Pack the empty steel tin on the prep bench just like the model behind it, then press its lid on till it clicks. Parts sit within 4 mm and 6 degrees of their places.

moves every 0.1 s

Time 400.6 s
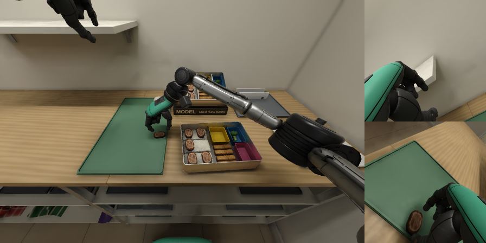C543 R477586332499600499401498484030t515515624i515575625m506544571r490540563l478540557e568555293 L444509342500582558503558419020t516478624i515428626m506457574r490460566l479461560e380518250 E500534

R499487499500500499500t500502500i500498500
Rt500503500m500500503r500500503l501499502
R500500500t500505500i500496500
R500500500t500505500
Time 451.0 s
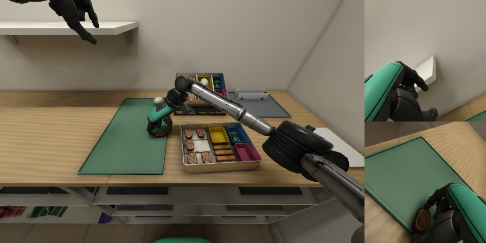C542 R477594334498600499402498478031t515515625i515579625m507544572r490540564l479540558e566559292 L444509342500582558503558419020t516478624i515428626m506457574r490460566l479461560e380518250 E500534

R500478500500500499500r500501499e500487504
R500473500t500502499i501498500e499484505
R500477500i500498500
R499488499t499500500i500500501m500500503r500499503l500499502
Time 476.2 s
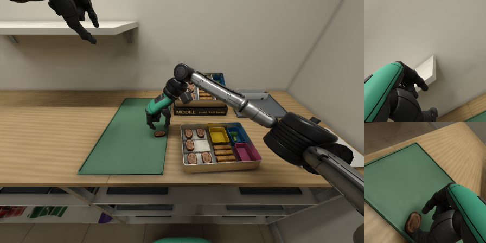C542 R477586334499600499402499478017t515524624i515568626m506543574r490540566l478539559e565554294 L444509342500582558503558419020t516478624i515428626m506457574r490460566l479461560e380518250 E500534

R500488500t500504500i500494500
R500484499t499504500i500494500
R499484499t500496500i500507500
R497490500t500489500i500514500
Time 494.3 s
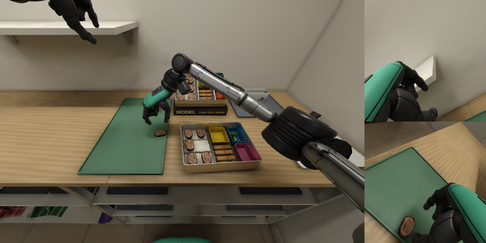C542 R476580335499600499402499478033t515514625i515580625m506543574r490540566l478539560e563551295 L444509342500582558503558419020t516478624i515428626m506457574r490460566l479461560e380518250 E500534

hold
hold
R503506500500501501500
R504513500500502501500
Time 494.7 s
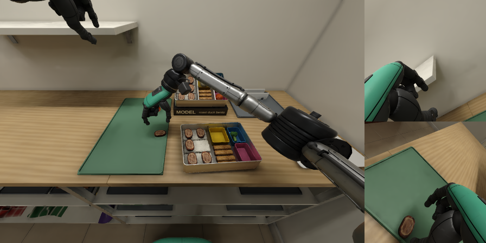C542 R476580335499600499402499479041t515508624i515585625m506543574r490540566l478539560e564552295 L444509342500582558503558419020t516478624i515428626m506457574r490460566l479461560e380518250 E500534

R504520500
R502522500
R500525499
R500524499
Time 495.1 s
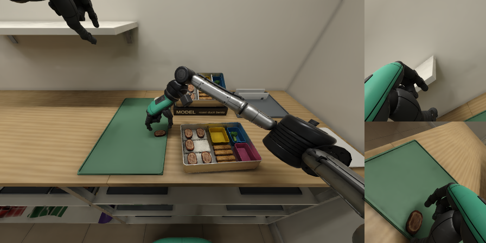C542 R477589335498600499402498480041t515508624i515585625m506543574r490540566l478539560e565556293 L444509342500582558503558419020t516478624i515428626m506457574r490460566l479461560e380518250 E500534

R500519499
R500512500
R500506500
R500502500
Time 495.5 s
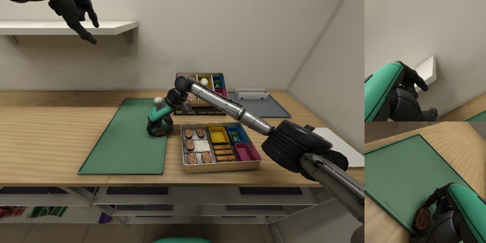C542 R477595335498600499402498480041t515508624i515585625m506543574r490540566l478539560e565559292 L444509342500582558503558419020t516478624i515428626m506457574r490460566l479461560e380518250 E500534

hold
hold
Rt500506500i500495500
hold
R500500500500500500500i500495500
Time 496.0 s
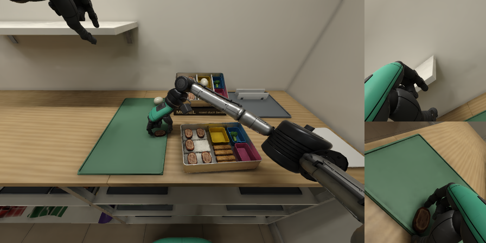C542 R477595335498600499402498480036t515513624i515583625m506543574r490540566l478539560e565559292 L444509342500582558503558419020t516478624i515428626m506457574r490460566l479461560e380518250 E500534

Rt500504500i500495500
Rt500498500i500495500
Ri500495500
Ri500495500
Ri500495500
Ri500495500
Rt500502500i500498500m500500499r500500499
R501501500m500500498r500501498l501500499
Rt500503500l501500498
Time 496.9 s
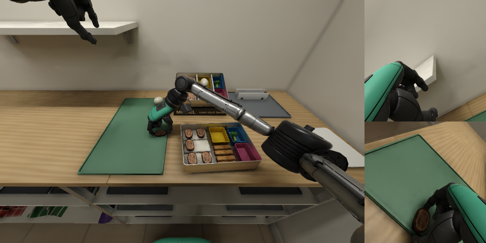C542 R477595335498600499402498480034t515512625i515579626m506543574r490540565l479539559e565559292 L444509342500582558503558419020t516478624i515428626m506457574r490460566l479461560e380518250 E500534

Ri501497500m500500498
Rr500500499l500500499
hold
hold
R500495500
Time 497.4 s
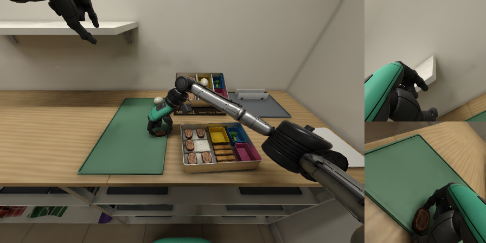C542 R477595335498600499402497480033t515513625i515580626m506543572r491541564l479539558e565559292 L444509342500582558503558419020t516478624i515428626m506457574r490460566l479461560e380518250 E500534

R500488500500500499500
R500478500e500487504
R500473500500500499500t500502500i500497500e499484505
R500477500i500498500
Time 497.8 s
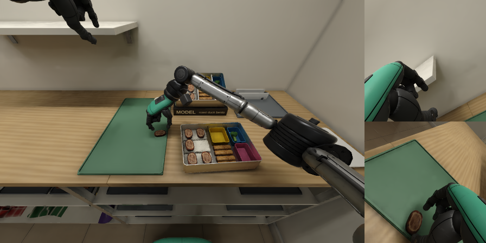C542 R477586335499600499402499480030t515515625i515576626m506543572r491541564l479539558e565555294 L444509342500582558503558419020t516478624i515428626m506457574r490460566l479461560e380518250 E500534

R499488499t500502500i500498500
Rt500503500i500497500m500500503r500500502l500500502
Rt500505500i500495500
Rt500505500i500495500
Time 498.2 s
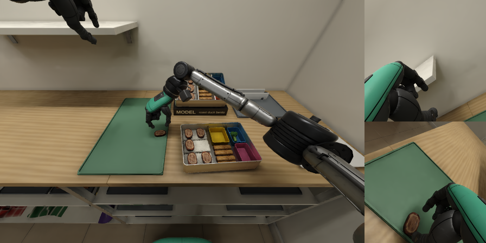C542 R477585335499600499402499480024t515519625i516572626m506543574r491540566l479539559e565554294 L444509342500582558503558419020t516478624i515428626m506457574r490460566l479461560e380518249 E500534

Rt500505500i500495500
Rt500505500i500495500
Rt500505500i500494500
Rt500505500i500494500
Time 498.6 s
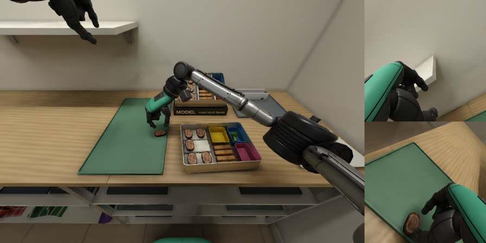C542 R477585335499600499402499480015t515525625i516566626m506543574r491541566l479539560e565554294 L444509342500582558503558419020t516478624i515428626m506457574r490460566l479461560e380518250 E500534

R500497500t500505500i500494500
R500493500t500505500i500494500
R500489500t499505500i500494500
R500487500t499502500
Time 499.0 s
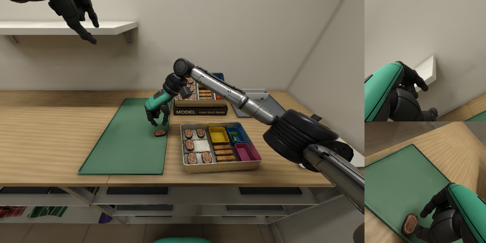C542 R477582335499600499402499480006t515530625i516559626m506543575r491541566l479539560e565553294 L444509342500582558503558419020t516478624i515428626m506457574r490460566l479461560e380518250 E500534

R499489500t499495500i499509500
R497494500500498500500t500488500i499516500
R497498500t500484500i499521500
Rt501483500i500519500
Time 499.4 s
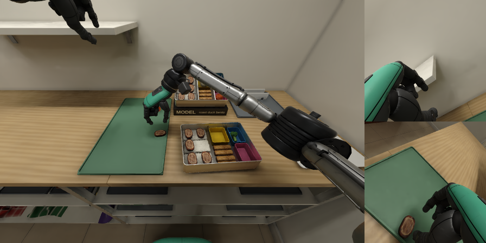C542 R476580335499600499402499478027t515518625i515576626m506544575r491541566l479539560e563551295 L444509342500582558503558419020t516478624i515428626m506457574r490460566l479461560e380518250 E500534

hold
Ri500506499
hold
hold
R500500500
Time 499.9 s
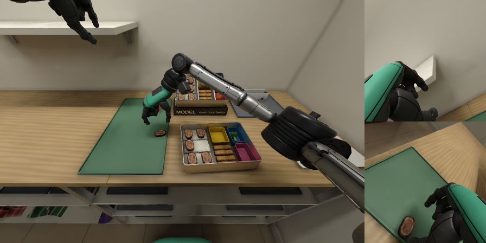C542 R476580335499600499402499478041t515509625i515585625m506543575r491541566l479539560e563551295 L444509342500582558503558419020t516478624i515428626m506457574r490460566l479461560e380518250 E500534

hold
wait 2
R502506499
R504513499500500501500
R504519500
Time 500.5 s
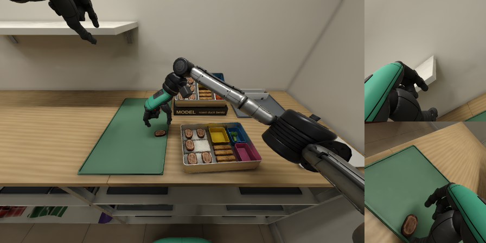C542 R477583335498600499402498478041t515509625i515585625m506543575r491541566l479539560e564553294 L444509342500582558503558419020t516478624i515428626m506457574r490460566l479461560e380518250 E500534

R502522501
R500524500
R500524499
R500519499
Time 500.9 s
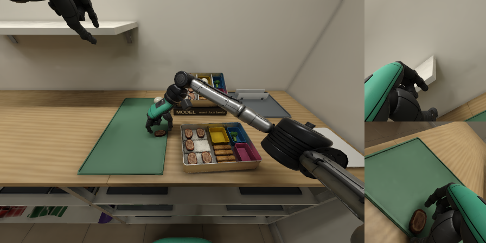C542 R477593335498600498402498479041t515509625i515585625m506543575r491541566l479539560e565557293 L444509342500582558503558419020t516478624i515428626m506457574r490460566l479461560e380518250 E500534

R501513500
R500506500
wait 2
R500500500
Rt500503500i500497501
Rt500505500i500494501
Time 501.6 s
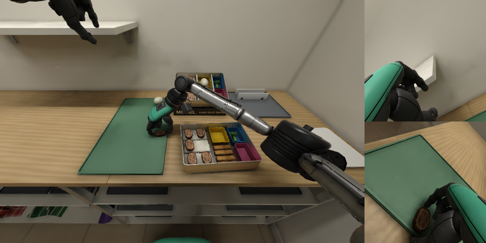C542 R477595335498600499402498478040t515509625i515584625m506543575r491541566l479539560e565559292 L444509342500582558503558419020t516478624i515428626m506457574r490460566l479461560e380518250 E500534

Ri500495500
Rt499504500i500496500
Ri500496500
Rt500498500i500495500
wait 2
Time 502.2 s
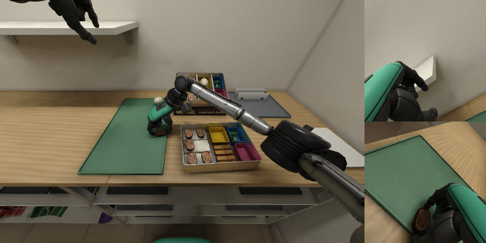C542 R477595335498600499402498478035t515512625i515580626m506543575r491541566l479539560e565559292 L444509342500582558503558419020t516478624i515428626m506457574r490460566l479461560e380518250 E500534

Ri501494500
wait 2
Rt500502500i500497500m500500499
Ri500498499m500500498r499500499l500500499
Ri500497499r499500498l500500498
Rt500502500m500500498
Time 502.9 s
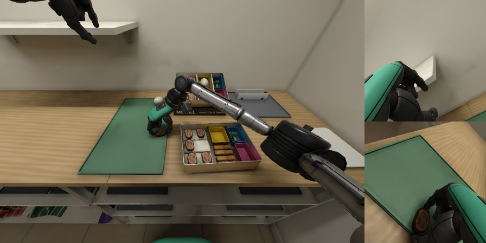C542 R477595335498600499402498478034t515513625i515579625m506544573r490540564l478539558e565559292 L444509342500582558503558419020t516478624i515428626m506457574r490460566l479461560e380518250 E500534

hold
hold
Rm500500499
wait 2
R500494500r500500499
R500487500
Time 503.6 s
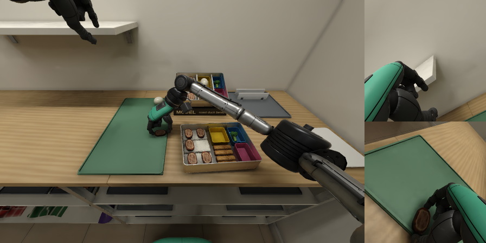C542 R477594335498600499402498479032t516514625i515578625m506544571r490540563l478539558e565559292 L444509342500582558503558419020t516478624i515428626m506457574r490460566l479461560e380518250 E500534

R500478500
R500474499500500499500t499501499i500497500e500485505
R500477500
R500488500t500502499i500498500
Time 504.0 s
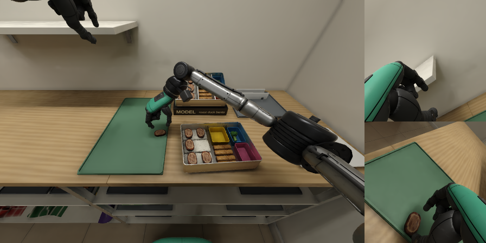C543 R477584335499600499402499479029t515515624i515575625m506544571r490540563l478539558e565554294 L444509342500582558503558419020t516478624i515428626m506457574r490460566l479461560e380518250 E500534

Rt500503500i500498500m500500503r500500503l501500502
Rt500505500i500496500
hold
Rt500504500i500496500
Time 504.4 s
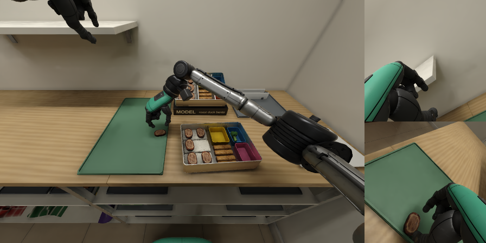C543 R477584335499600499402499479023t515520624i515572625m506543574r490540566l479539559e564553294 L444509342500582558503558419020t516478624i515428626m506457574r490460566l479461560e380518250 E500534

Rt500503500i500496500
Rt500503500i500496500
R500499500t500503500i500496500
R500496500t500503500i500496500
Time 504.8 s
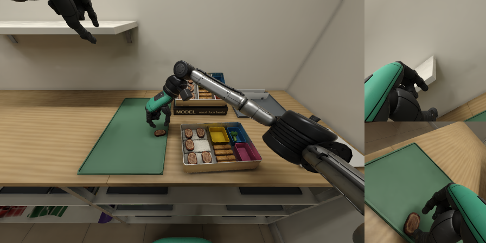C543 R477584335499600499402499479018t515523624i515567625m506543574r490540566l479539560e564553294 L444509342500582558503558419020t516478624i515428626m506457574r490460566l479461560e380518250 E500534

R500492500t500503500i500496500
R500488500t500503500i500496500
R500486500t500497500i500506500
R498490500t500491500i500513500
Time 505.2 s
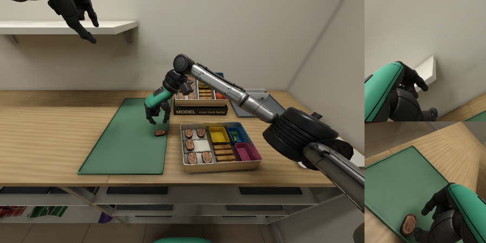C543 R477580335499600499402499479017t515524624i516567625m506544574r490540566l479539560e564552295 L444509342500582558503558419020t516478624i515428626m506457574r490460566l479461560e380518250 E500534

R496496500500499500500t500485500i500518500
Rt500486500i500515500
hold
hold
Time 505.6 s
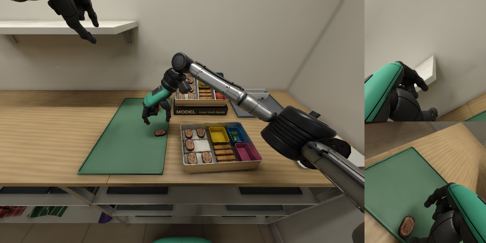C543 R476579335499600499403499478040t515509624i515585625m506544574r490540566l479539560e563551295 L444509342500582558503558419020t516478624i515428626m506457574r490460566l479461560e380518249 E500534

hold
R502506500
R504513500500501501500
R504520500
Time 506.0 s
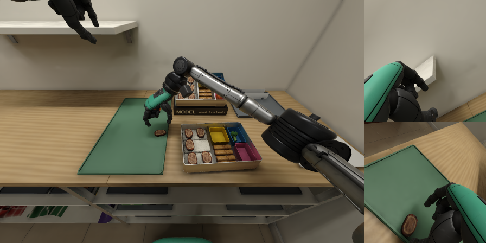C543 R477583335498600499402498478041t515508624i515585625m506544574r490540566l479539560e564553294 L444509342500582558503558419020t516478624i515428626m506457574r490460566l479461560e380518250 E500534

R502522500
R500524500
R500524500
R500519500
